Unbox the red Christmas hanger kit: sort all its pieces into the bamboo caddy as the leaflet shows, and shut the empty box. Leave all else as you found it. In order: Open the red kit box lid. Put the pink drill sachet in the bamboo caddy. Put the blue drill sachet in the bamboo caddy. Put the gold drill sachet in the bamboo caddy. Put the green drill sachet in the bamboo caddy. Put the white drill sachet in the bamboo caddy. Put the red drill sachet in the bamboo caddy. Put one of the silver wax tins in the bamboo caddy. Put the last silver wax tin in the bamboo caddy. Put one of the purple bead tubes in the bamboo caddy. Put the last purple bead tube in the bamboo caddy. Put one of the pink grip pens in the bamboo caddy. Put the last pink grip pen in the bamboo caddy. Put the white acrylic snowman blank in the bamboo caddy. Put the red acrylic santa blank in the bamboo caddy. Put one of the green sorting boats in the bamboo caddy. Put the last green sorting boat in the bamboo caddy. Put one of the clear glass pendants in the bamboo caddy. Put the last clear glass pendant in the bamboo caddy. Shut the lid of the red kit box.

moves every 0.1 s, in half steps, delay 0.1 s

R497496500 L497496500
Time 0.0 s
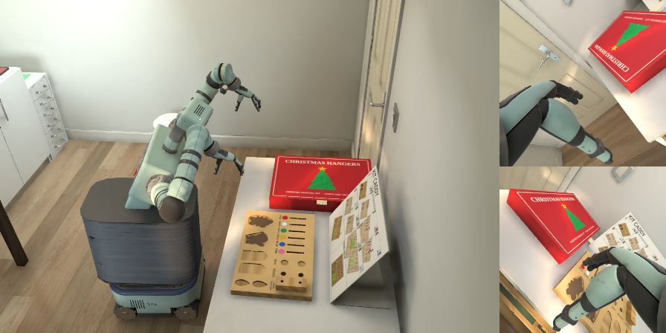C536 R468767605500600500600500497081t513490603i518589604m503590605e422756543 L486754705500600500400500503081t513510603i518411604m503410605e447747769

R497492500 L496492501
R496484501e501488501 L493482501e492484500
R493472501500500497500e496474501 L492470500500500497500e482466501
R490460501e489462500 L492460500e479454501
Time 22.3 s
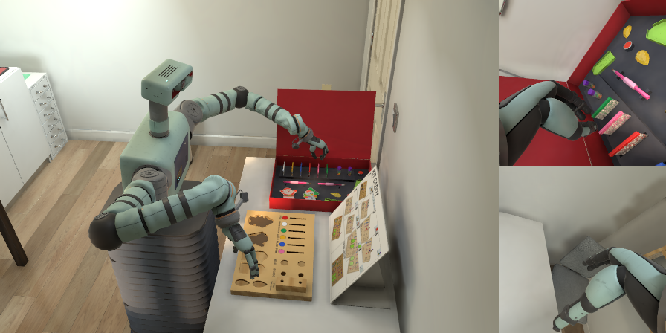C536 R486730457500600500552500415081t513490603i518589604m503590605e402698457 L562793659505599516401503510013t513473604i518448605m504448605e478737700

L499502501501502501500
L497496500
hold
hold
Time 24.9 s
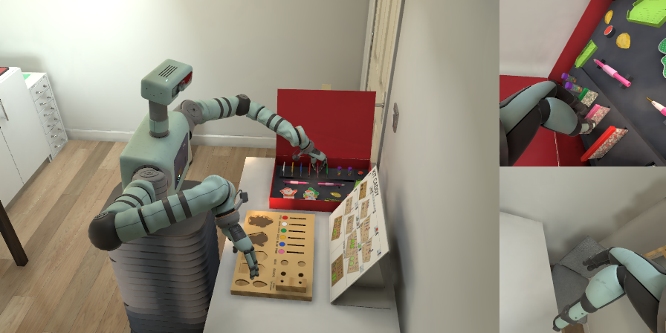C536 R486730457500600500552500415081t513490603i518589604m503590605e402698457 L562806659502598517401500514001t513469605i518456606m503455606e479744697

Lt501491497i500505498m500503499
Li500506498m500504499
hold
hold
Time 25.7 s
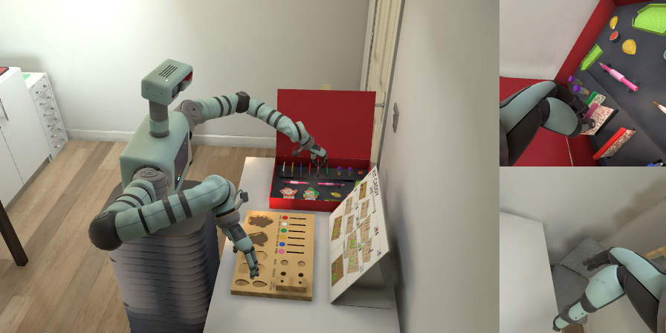C536 R486730457500600500552500415081t513490603i518589604m503590605e402698457 L562799659503598517401500514000t513468604i518455605m503455606e479741698

L481436446500520500500
L473462420500530500500
L472480408499536501500
L472490405499536501500
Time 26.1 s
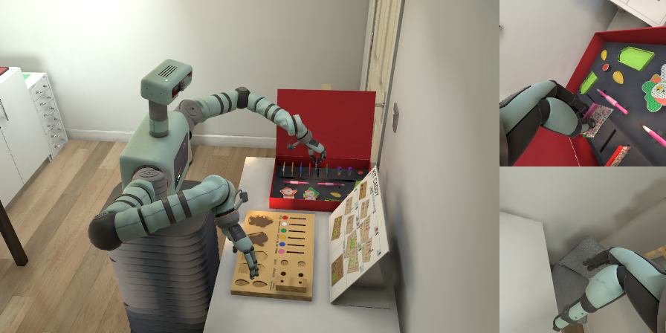C536 R486730457500600500552500415081t513490603i518589604m503590605e402698457 L558787645506598516405501532000t513468604i518455605m503455606e480736698

L469494405500536500500e523506472
L469496408500536500500e525506471
L470496406497536500500e526510466
L470498406497536500500
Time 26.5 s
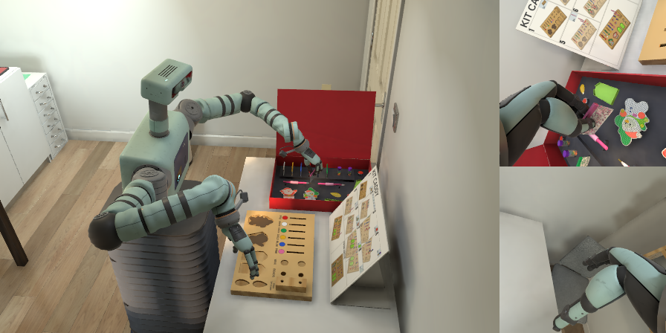C536 R486730457500600500552500415081t513490603i518589604m503590605e402698457 L552787623510598514418500557000t513468604i518455605m503455606e485737692

L470496406500536500500
L470498406500536500500
L469500408499536501500
L469500408497538500500
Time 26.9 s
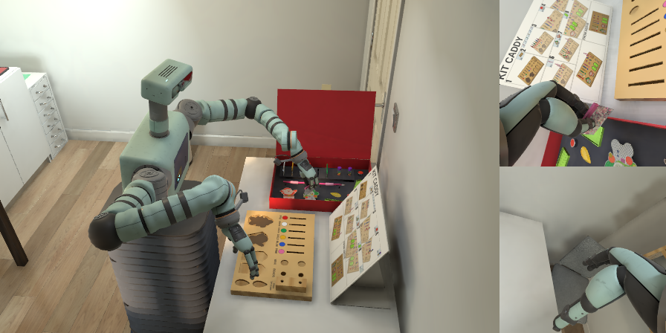C536 R486730457500600500552500415081t513490603i518589604m503590605e402698457 L545787602514598511437500577000t513468604i518455605m503455606e491740683

L472500408499536499500
L470502409500536500500
L469504408499536501500
L470502406497536500500
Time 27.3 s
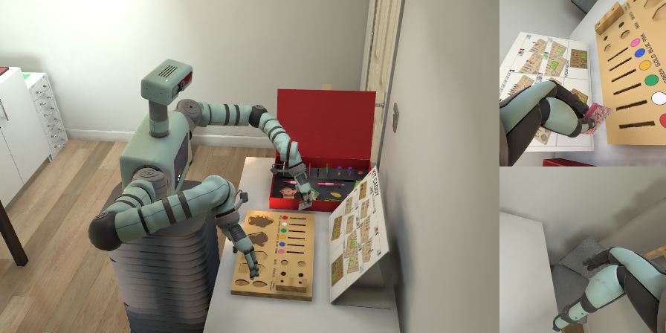C536 R486730457500600500552500415081t513490603i518589604m503590605e402698457 L540788583516599507458500591000t513468604i518455605m503455606e497743670

L470504409499536499500
L470504409500536497500
L469506410500534494500
L467508415499534490500
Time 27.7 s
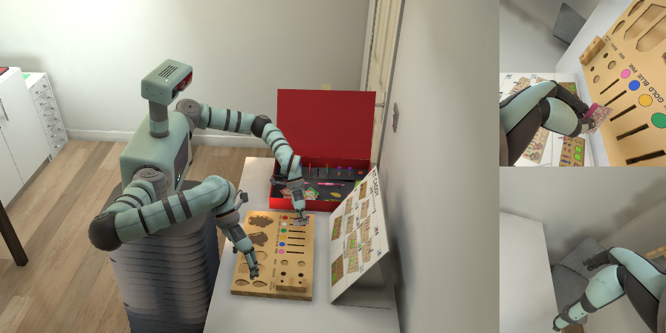C536 R486730457500600500552500415081t513490603i518589604m503590605e402698457 L533790559518598502488500599000t513468604i518455605m503455606e500745653

L466514419497532486500
L467522429497528486500
L478532454499520490500
L489536480499510493500
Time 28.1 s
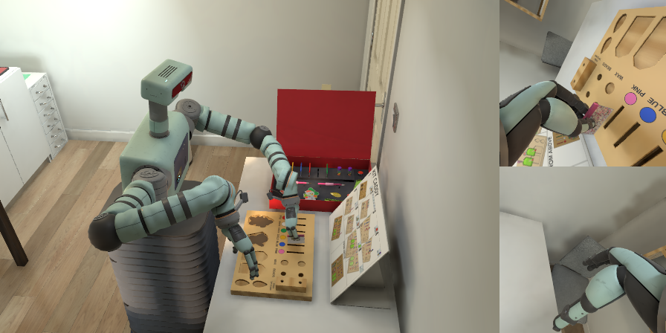C536 R486730457500600500552500415081t513490603i518589604m503590605e402698457 L527793543526597497510501600000t513468604i518455605m503455606e499749637

L496522496
hold
L497498503
Lt501492498m501504498
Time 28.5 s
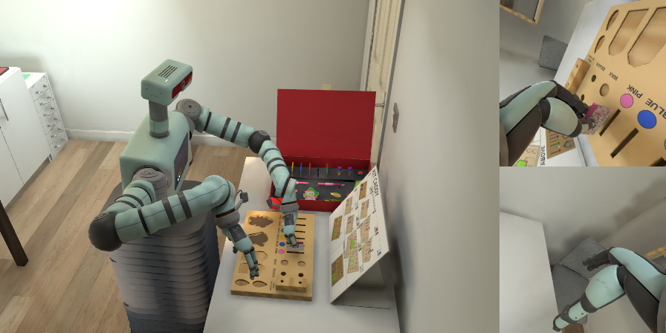C536 R486730457500600500553500415081t513490603i518589604m503590605e402698457 L526799540528596495514501599000t513468604i518455605m503455606e498752634

hold
hold
hold
L499496504
hold
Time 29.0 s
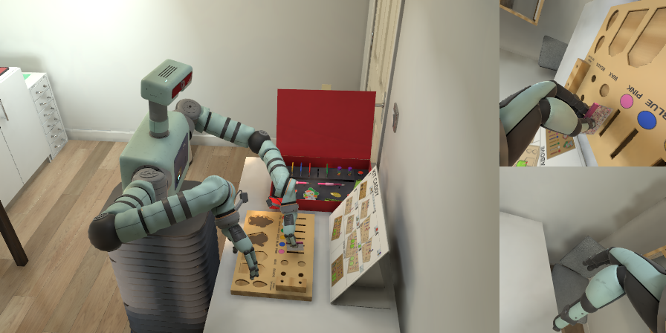C536 R486730457500600500552500415081t513490603i518589604m503590605e402698457 L526799540528596495514501599000t513468604i518455605m504455605e498752634

hold
hold
L496500504497504497500
L494506506497506494500
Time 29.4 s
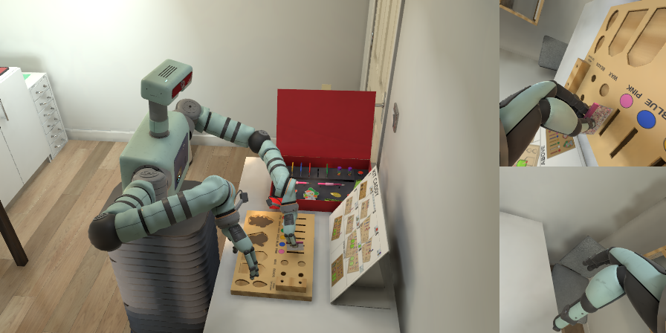C536 R486730457500600500552500415081t513490603i518589604m503590605e402698457 L526799540529596495514501599000t513468604i518455605m504455605e498752635

L497508506
L499510504
L500512503501500507500
L503512500503500514500
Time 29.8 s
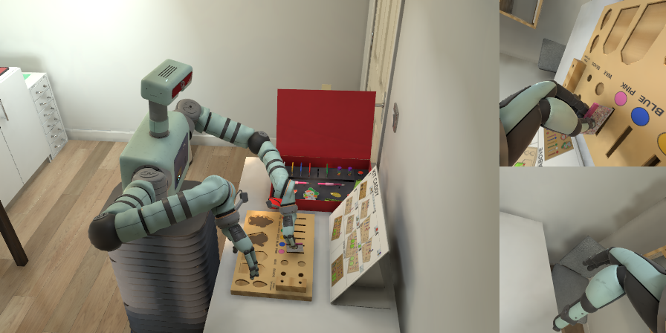C536 R486730457500600500552500415081t513490603i518589604m503590605e402698457 L526802540530595493517502599000t513468604i518455605m504455605e497754636

L504516499501500516500
L504518501501500513500
L503510503
L500500503499500501500
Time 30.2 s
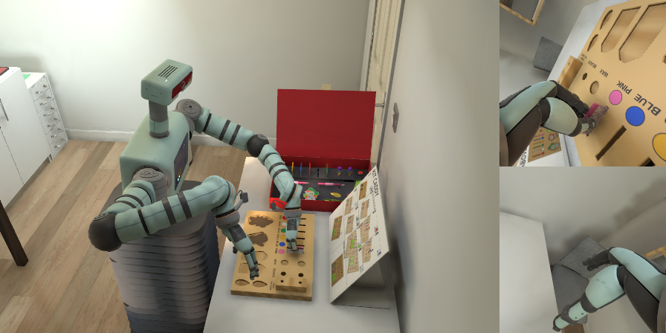C536 R486730457500600500552500415081t513490603i518589604m503590605e402698457 L526806540520598495517502599000t513468604i518455605m504455605e496755632

hold
L499496501500500500500
hold
hold
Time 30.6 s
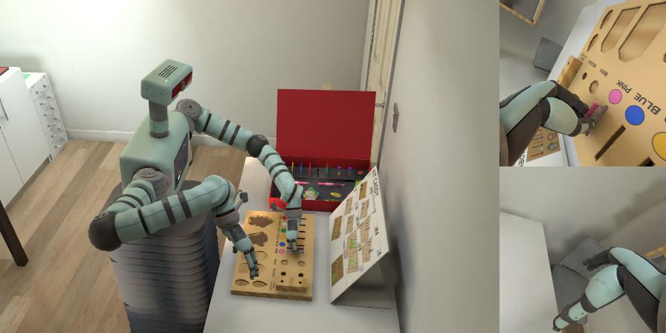C536 R486730457500600500552500415081t513490603i518589604m503590605e402698457 L527806540519598494517502599000t513468604i518455605m504455605e496755632

L497496503t500494498i499504498m500503498
L497494503t500498499i500501499m500501499
L497492503t500501500i500499500m500499500
L499492501t500501500i500499500m500499500
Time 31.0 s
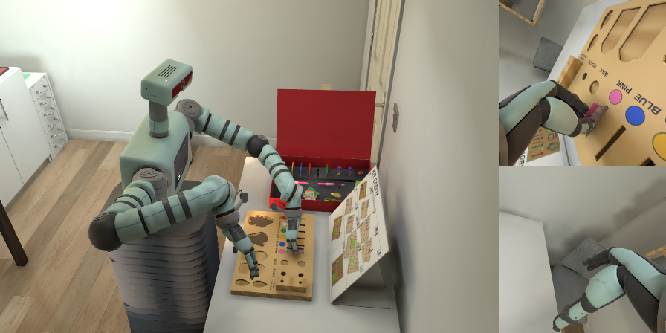C536 R486730457500600500552500415081t513490603i518589604m503590605e402698457 L527806540519598494517502599001t513469604i518455605m504455605e496755632

L500488503t500502500i500498500m500498500
L499478504t500502500i500497500m500497500
L498462507500498500500t500504500i500496500m500496500
L498448516500494500500t500502500
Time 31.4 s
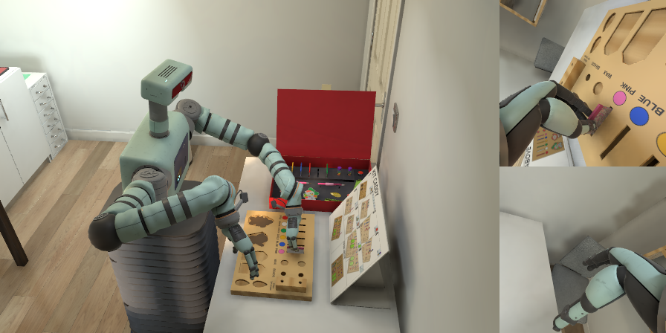C536 R486730457500600500552500415081t513490603i518589604m503590605e402698457 L527802540519598495516502599006t513471604i518452605m504452605e497754632

L502446542500484503500t500502500i500497500m500496500
L509452572501474504500
L511466589500468506500
L511482598500466506500i500499500
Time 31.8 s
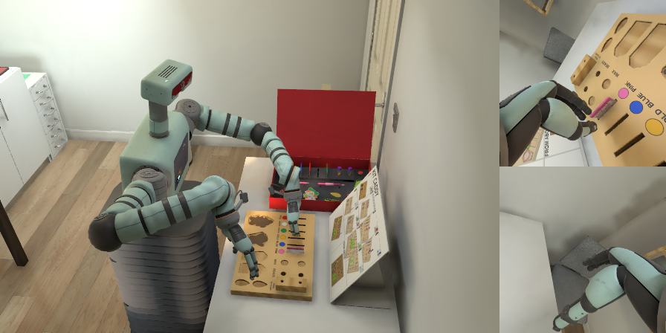C536 R486730457500600500552500415081t513490603i518589604m503590605e402698457 L528792551518598498501502600012t513473604i518449605m504448605e500748643

L512490599500464506500
L512490599500462506500
L512492599500464506500
L512494599500464506500
